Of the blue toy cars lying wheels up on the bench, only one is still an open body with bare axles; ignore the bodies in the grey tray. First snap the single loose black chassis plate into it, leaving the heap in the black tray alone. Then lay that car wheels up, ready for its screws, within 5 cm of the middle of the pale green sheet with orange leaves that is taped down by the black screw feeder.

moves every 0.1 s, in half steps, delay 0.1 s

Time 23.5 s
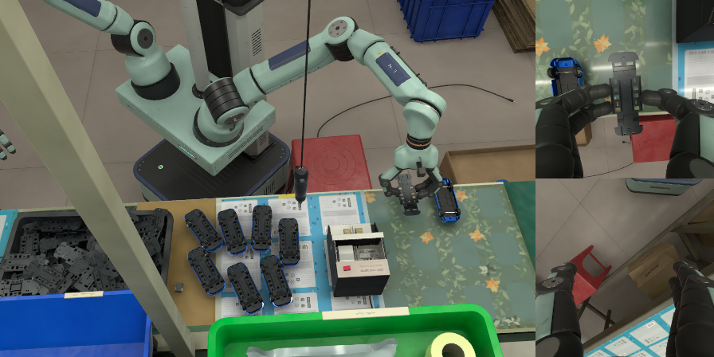C556 R282800494500600500574500432152t500408677i515590678m485590678e325718571 L591806439501596473400500496042t500535659i515471660m485470660e548753536

L534494502
L520498502
hold
L502500501
L500500500
hold
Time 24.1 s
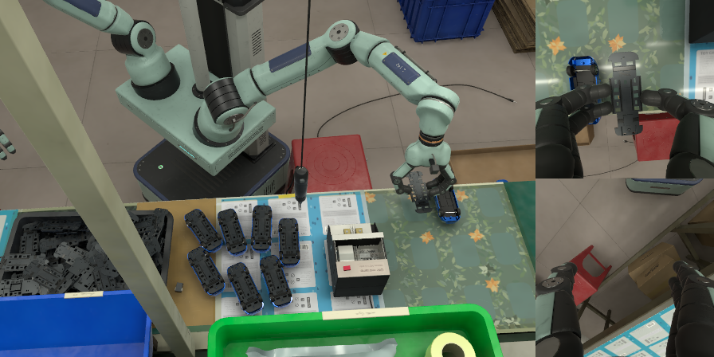C556 R282800494500600500574500432152t500408677i515590678m485590678e325718571 L597805440501596473400500495042t500535659i515471660m485470660e549753532

L503500499
L522502499499502497500
L545506499501502494500
L566508500502502492500
L575508499502502489500
L571508498502502489500
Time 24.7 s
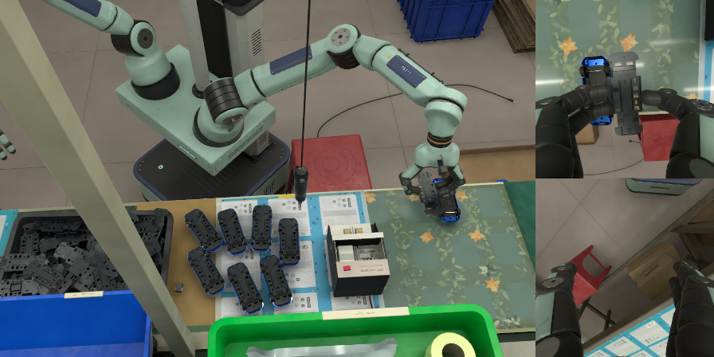C556 R282800494500600500574500432152t500408677i515590678m485590678e325718571 L605806439504596473400503497042t500535659i515471660m485470660e550754528

L558508497
L534510497501500494500
L516514500
L506516501
L502518501
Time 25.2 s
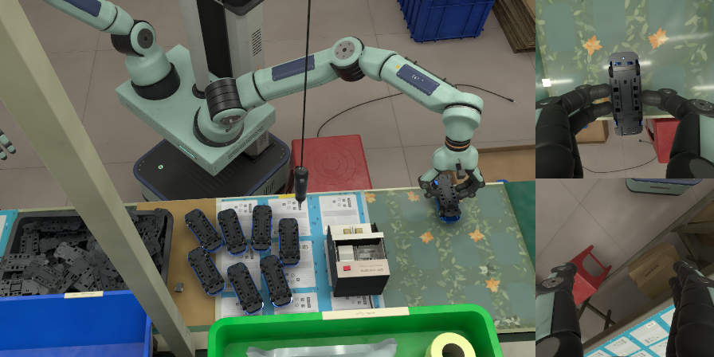C556 R282800494500600500574500432152t500408677i515590678m485590678e325718571 L618809439509596474400508498042t500535659i515471660m485470660e551757520

L500518500
L500514500
hold
L500504500
hold
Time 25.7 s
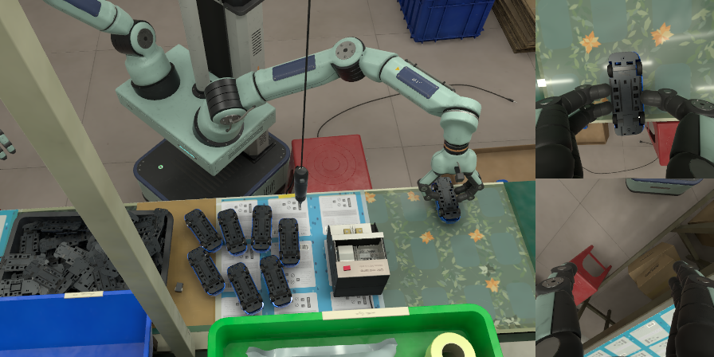C556 R282800494500600500574500432152t500408677i515590678m485590678e325718571 L618812439509596474400509498042t500535659i515471660m485470660e552759522

hold
Lt500497498i500503499m500502499
L500500500t500500501i500501500m500501500
L500496500i500499500m500499500
L500488500t500501502
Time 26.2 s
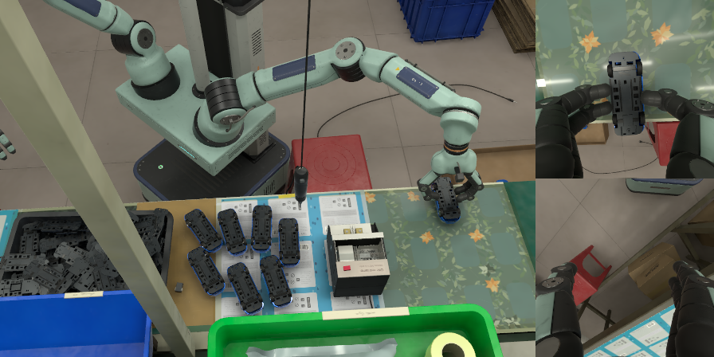C556 R282800494500600500574500432152t500408677i515590678m485590678e325718571 L618812439509596474400509498043t500535658i515471660m485469660e552759522

L500470500t500501502i500498500m500498500e498494492
L498456499t500502503i500498500
L488468497498500503500t500506508i500491505m500493506
L475486492499500506500t500508512i500488511m500494509
L462498489499498509500t500508512i500493510m500494510
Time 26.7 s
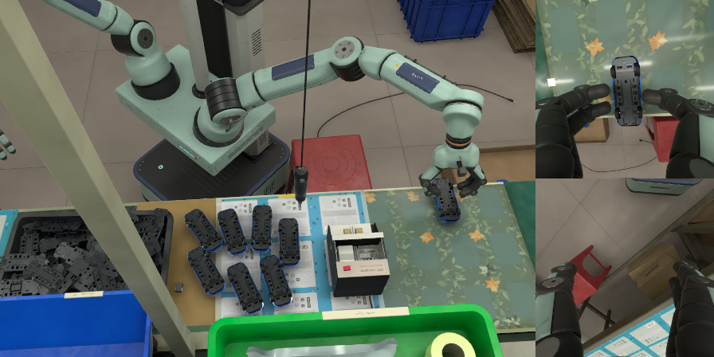C556 R282800494500600500574500432152t500408677i515590678m485590678e325718571 L617805439508596474400508498049t500538663i515468661m485466661e551756520

L455500485498498511500t500505507i500496507m500497507
L461500488497498510500t500501501i500497504m500495505
L472500492498498508500t500499498
L486498496t500502499
Lt500500498
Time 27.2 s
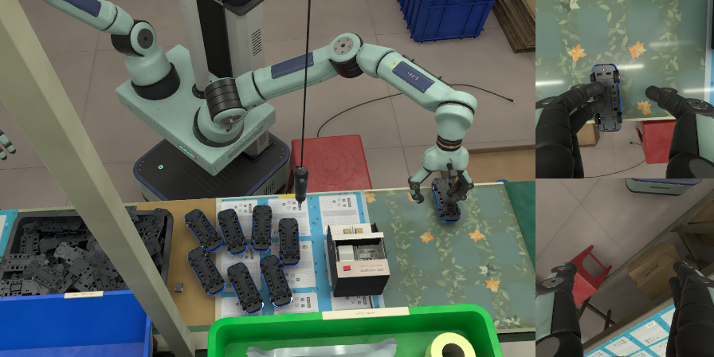C556 R282800494500600500574500432152t500408677i515590678m485590678e325718571 L607805436502596472400501496066t500545674i515457673m485457673e551755522

Lt500498498
Lt500498499
hold
L500508500
L500518500
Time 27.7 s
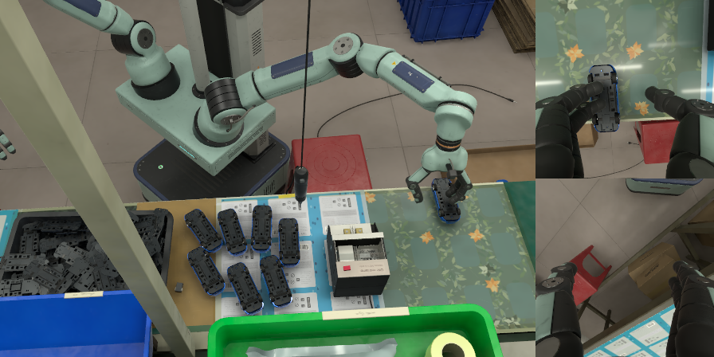C556 R282800494500600500574500432152t500408677i515590678m485590678e325718571 L607805436501596472400500496066t500545672i515456674m485456673e551756522

L500524500
L500524500
L499522502
L499528502
L500528500m500500502
